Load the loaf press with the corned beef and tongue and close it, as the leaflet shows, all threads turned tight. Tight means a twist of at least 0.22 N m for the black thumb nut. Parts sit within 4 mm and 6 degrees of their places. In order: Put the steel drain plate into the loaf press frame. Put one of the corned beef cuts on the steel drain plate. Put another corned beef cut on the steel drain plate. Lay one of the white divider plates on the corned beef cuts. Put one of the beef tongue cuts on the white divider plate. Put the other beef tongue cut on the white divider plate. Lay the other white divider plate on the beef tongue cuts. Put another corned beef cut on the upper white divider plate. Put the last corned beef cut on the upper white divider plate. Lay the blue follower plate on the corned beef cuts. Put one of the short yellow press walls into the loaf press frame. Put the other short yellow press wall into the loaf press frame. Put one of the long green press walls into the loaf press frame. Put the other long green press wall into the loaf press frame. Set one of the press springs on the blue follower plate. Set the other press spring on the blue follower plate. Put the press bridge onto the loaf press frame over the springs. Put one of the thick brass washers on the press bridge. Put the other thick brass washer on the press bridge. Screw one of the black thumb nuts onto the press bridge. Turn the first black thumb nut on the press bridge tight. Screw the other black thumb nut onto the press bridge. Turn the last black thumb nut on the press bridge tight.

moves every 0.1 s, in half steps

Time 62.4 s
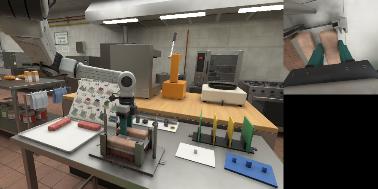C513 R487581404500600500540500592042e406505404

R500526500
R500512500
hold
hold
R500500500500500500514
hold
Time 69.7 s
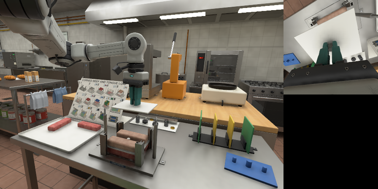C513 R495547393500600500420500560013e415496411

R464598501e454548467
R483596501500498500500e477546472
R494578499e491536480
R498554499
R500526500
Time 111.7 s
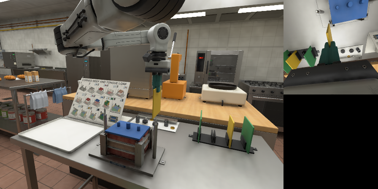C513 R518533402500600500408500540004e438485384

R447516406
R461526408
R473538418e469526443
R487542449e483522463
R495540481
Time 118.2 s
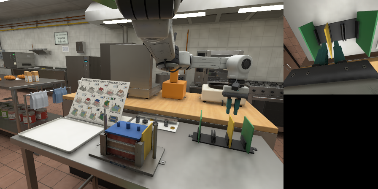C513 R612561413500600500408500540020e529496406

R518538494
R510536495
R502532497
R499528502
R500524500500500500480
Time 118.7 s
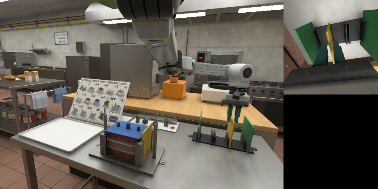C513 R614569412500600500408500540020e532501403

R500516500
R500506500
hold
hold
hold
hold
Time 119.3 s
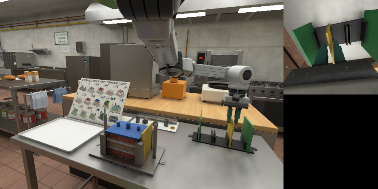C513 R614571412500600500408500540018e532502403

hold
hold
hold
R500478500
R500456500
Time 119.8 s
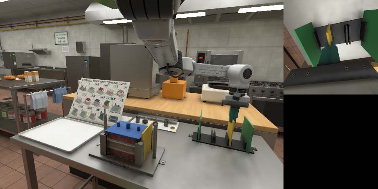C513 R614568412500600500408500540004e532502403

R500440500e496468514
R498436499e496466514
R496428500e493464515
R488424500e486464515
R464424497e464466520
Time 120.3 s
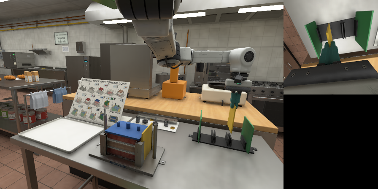C513 R612550412500600500408500540004e530493407

R438424494
R414438491
R403452490
R394464489
R391472490e398496505
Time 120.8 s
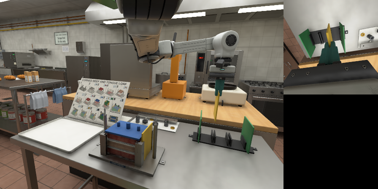C513 R588536410500600500408500540004e509489412

R391478490e393480502
R390482488e392470497
R390486488e392480488
R388490487e392494478
R388492487e392500469
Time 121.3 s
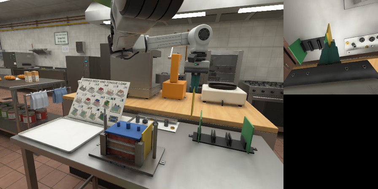C513 R559532407500600500408500540004e480485409

R389492490e392496462
R389496490e386470456
R390496488e389466448
R388496487e392482436
R390498488e400498427
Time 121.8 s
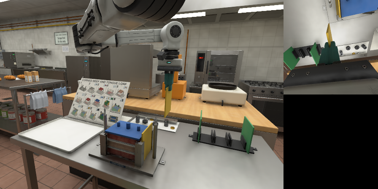C513 R529531404500600500408500540004e450480396

R390498488e405498418
R390500488e406494409
R390500488
R389502490
R391504490
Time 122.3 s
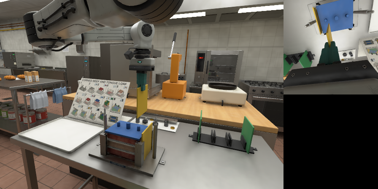C513 R500532401500600500408500540004e426480371

R391506490
R391510490
R391516490e462494394
R403530490
R420544493
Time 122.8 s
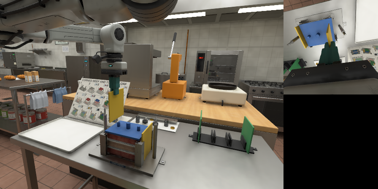C513 R473537399500600500408500540004e414480343

R454548495
R483542497
R500526500
hold
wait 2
R501502498
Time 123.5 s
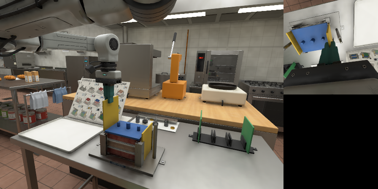C513 R469545398500600500408500540004e414485337

R501504498
R501510498
R500516500
R500530500
R500546500
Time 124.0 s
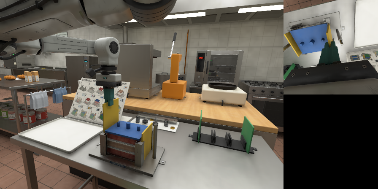C513 R469549398500600500408500540004e414488337

R500558500
R500564500
R500566500e508530495
R499564497e508526498
R501548498
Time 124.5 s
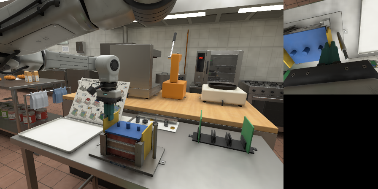C513 R469566398500600500408500540004e416496335

R500532500
R500514500
hold
hold
R500500500500500500510
hold
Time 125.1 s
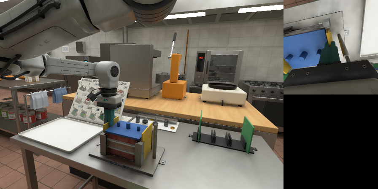C513 R469570398500600500408500540004e417498335

hold
hold
hold
hold
R500496500
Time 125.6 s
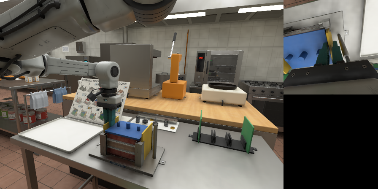C513 R469570398500600500408500540014e417498335

R500478500
R500454500
R500428500
R504410500500500500506
R525414506
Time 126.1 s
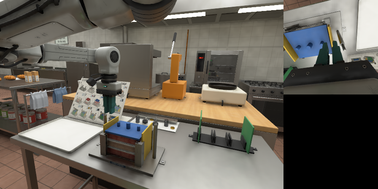C513 R470554398500600500408500540014e415492336

R550430514
R578458522
R596480526e534498605
R607496528
R607500528
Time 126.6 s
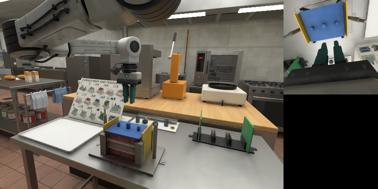C513 R493546405500600500408500540020e421489358

R605502527
R604502529
R604504529
R604504529e580508587
R604506529e583502582
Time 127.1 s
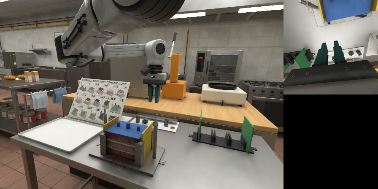C513 R520547412500600500408500540020e440493384

R605506527
R605506527
R604506529
R603510528
R603512528
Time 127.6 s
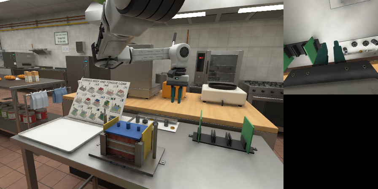C513 R548549420500600499408500540020e465495401

R604512529e598498539
R603514528e599496533
R598518528e597500525
R592522526e587504516
R567524520
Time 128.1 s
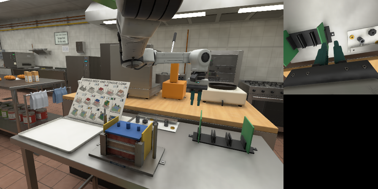C513 R574554427500600499408500540020e492495409

R539524512
R516514505
R503504502
R500500500
hold
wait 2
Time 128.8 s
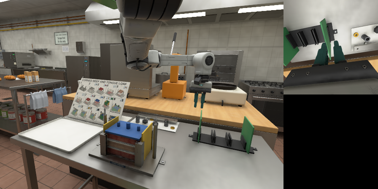C513 R577557428500600500408500540020e497496409

R508512495
R516526493
R520534491
R519536493
R510536495
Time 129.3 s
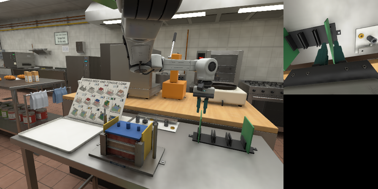C513 R581565426500600500408500540020e501500408

R504534498
R500530500
R501524498500500500480e502506497
R500514500
R499506502
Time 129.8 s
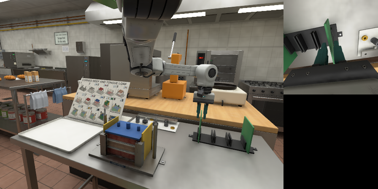C513 R582571426500600500408500540019e502503407

hold
hold
hold
hold
hold
R501478498
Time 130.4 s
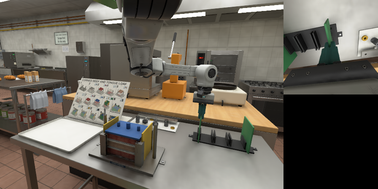C513 R582571426500600500408500540004e502503407

R501456498
R500440500
R497436501500498500500
R491432499500492500500e485466512
R480436495500484500500e478468510
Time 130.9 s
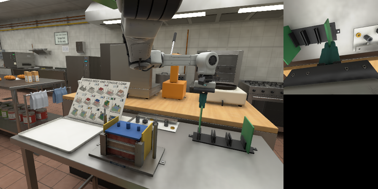C513 R580555426500600500407500536004e500496409

R461448490500474500500e460480504
R445460487500466500500
R432468484500462500500
R431472483498462499500
R431476483497462501500
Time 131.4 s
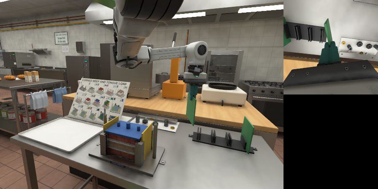C513 R565545422501600500400501505004e485495408

R429478482499462502500
R429478482500462500500e435500479
R428480484500462500500e430482480
R428480484499460502500e430470480
R428480484499460502500e429478475
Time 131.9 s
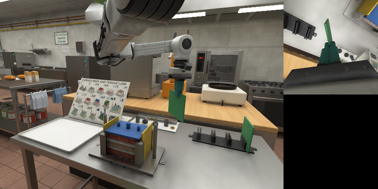C513 R546540418500600500405500469004e467492403

R428482484498462499500e432482470
R428482484498462499500e428470468
R428482484499462502500e432470465
R427484481499462502500e436486458
R427486481500462500500e436496451
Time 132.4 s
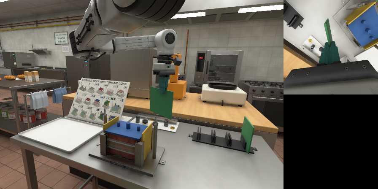C513 R526536413500600500421500438004e449487393

R428484484500462500500
R428486484499462502500e443492448
R426490483499462502500e437468445
R426494483500462500500e441470440
R430500485500464500500e447490437
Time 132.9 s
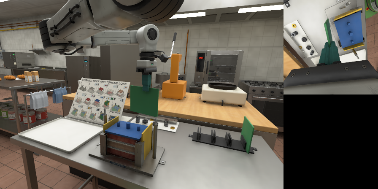C513 R507533409501600500448500415004e432482379

R445524487500470500500e464516445
R463546491500478500500e479528459
R484552495500488500500e491528476
R494544499
R500524500
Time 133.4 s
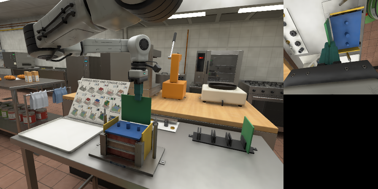C513 R500544407501600500460500408004e427488369

R500508500
hold
hold
R500500500
R501504498
R501510498
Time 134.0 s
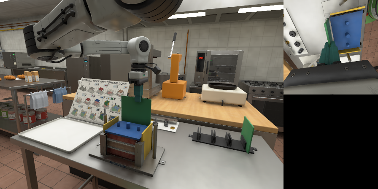C513 R500545407501600500460500408004e427489369

R500516500
R500530500
R500546500
R500558500500500500500
R500564500e507530493
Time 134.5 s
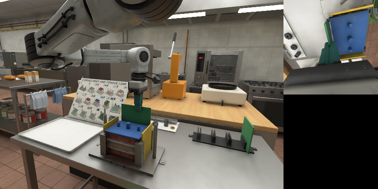C513 R500557407500600500460500408004e428495367

R500566500e507530493
R500564500e507530493
R501550498
R501530498
R500514500
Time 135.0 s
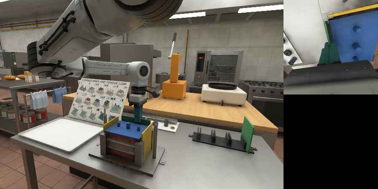C513 R500570407500600500460500408004e429502365

hold
hold
R500500500500500500510
hold
hold
hold
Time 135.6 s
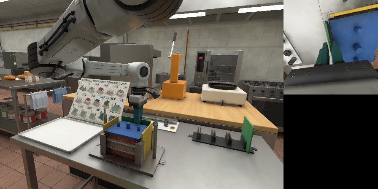C513 R500570407500600500460500408014e429502365

R501496498
R500478500
R504456500500502500506
R528444501500512500500
R555444499500522500500e525472555
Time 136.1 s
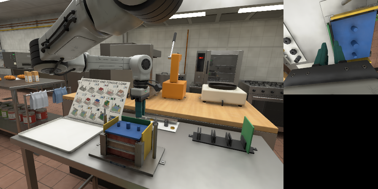C513 R504561407500600500455500411020e430499368

R583456499500532500500e547478576
R600472498500536500500e565490585
R609484499500538500500e579498586
R609488499500538500500e586498581
R609490499500538500500e592498575
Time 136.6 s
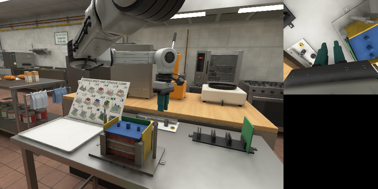C513 R531555407500600500428500431020e447496389

R610492500500538500500e598498570
R610492500501538498500e600494562
R609492499501538498500e601492553
R609494499501538498500e605492546
R609496499498538499500e605492539
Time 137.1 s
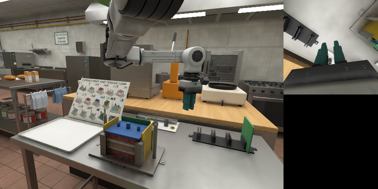C513 R560553407500600500408500460020e475494405

R609496499498538499500e608490531
R609494499501538498500e607488524
R609496499501538498500e607488517
R609498499501538498500
R610498500501538498500
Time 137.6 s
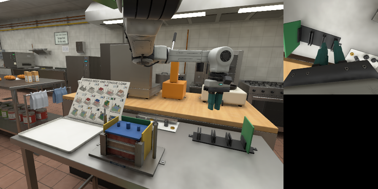C513 R589552407500600499400500494020e504491411

R609498499503538499500
R608500501503538499500
R608504501501538498500e608486482
R606508499501538498500e605486475
R599512500501536498500e599490469
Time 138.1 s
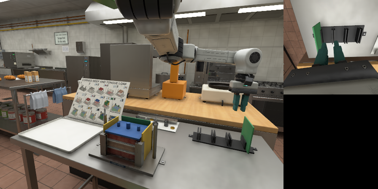C513 R618553406500600499404500529020e533488407

R573516500501528498500
R544520501501518498500
R518514502
hold
hold
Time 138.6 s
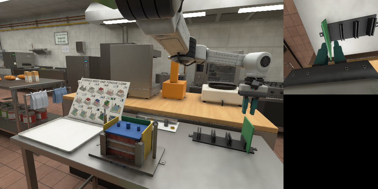C513 R626557406500600500408500539020e544489402

hold
R507512500
R514526497
R519536493
R516538493
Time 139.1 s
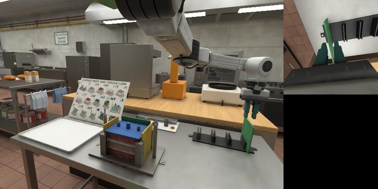C513 R629562406500600500408500539020e547491400

R509538496500502500500
R504534500
R500530500
R500524500500500500480
R500514500
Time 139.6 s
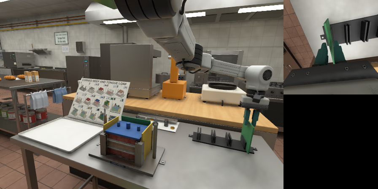C513 R630571405500600499408500540020e549496397

R500506500
hold
hold
hold
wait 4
R499500497
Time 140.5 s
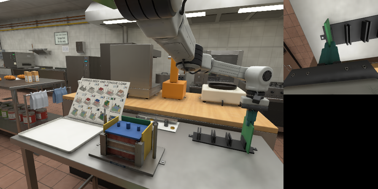C513 R630571406500600499408500540004e549496397

hold
hold
hold
R500478500
R500454500
R500436500e495464516
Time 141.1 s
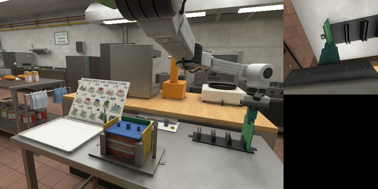C513 R630567405500600500408500540004e549494398

R497432498500498500500e494458517
R483432497500492500500
R464438494500486500500
R431450493500476500500
R405460491500466500500
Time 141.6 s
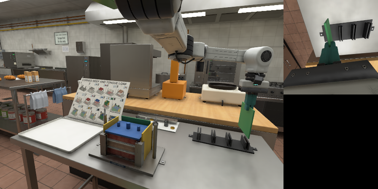C513 R622551404500600500405500530004e539487405

R391468494499462502500
R388474499499462502500e393498528
R386478502499462502500e390496522
R384478506499462502500e387496515
R387478508497462501500e388502506
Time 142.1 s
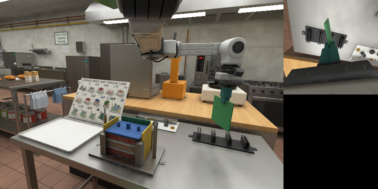C513 R593543404500600500400500496004e510486412

R389480509497462501500e388502499
R386480510499462502500e388500492
R386480510500462500500e387498485
R387480508500462500500e387498477
R385482507499462502500e388500469
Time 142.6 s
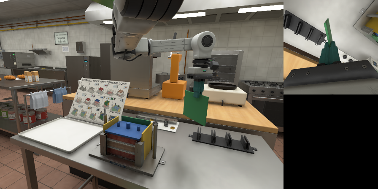C513 R563538407501600500408501462004e480486409

R386482502499462502500e390500461
R386482498499462502500e390496453
R386484491500462500500
R386484486500462500500
R389486479499464502500e399496428
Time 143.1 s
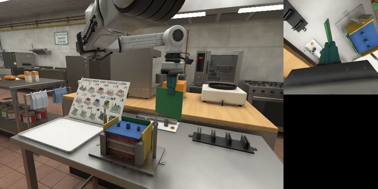C513 R533534405501600500426501433004e451486395

R391486471499464502500e397464423
R394486458499462502500e401460413
R397488450498462499500e410480398
R403492440498466499500e419498387
R408494432499470502500e427498382
